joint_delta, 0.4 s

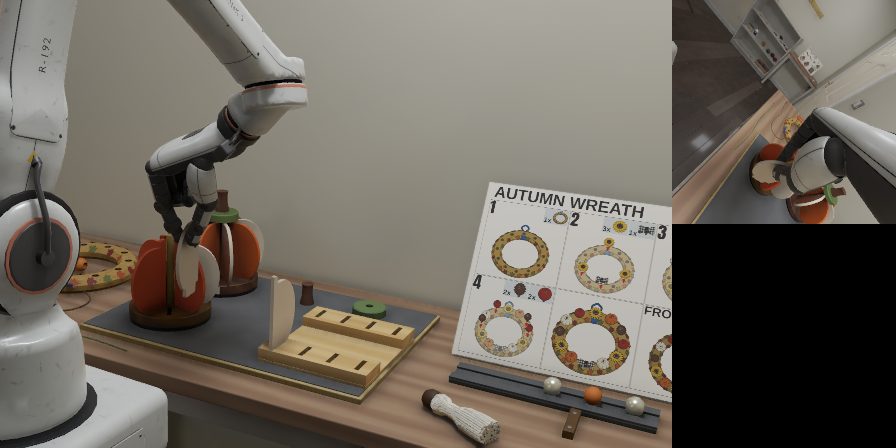R joints 6 7 121 -108 -74 64, 503 115 995, 21 12 -97, -12 99 10, 0, tips 21 55 176, 23 76 178, 9 64 89, -14 61 80, -31 59 72. Torso joints 527. Base. Camera -471 -625 1365, 86 43 -27, 46 -89 5

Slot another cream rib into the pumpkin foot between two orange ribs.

R451588406473406484500t503514496i503484494m500500500r500500499l501500500 B500500500
